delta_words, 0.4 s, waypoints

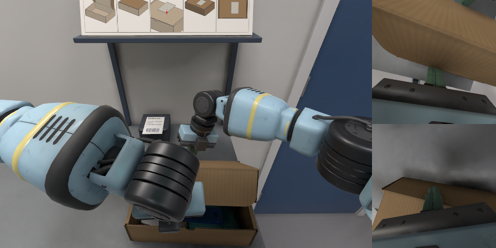R 8 442 409, -27 96 -11, 93 29 23, 0. L -29 373 202, -2 94 34, 100 0 6, 0. Base. Head 0 36. Camera 511, 0 59 81, 100 0 0

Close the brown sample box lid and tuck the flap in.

R left 1 down 1 near 2 tipaway 0 open 5 L down 5 near 1 tipaway 0 open 5 B500500500
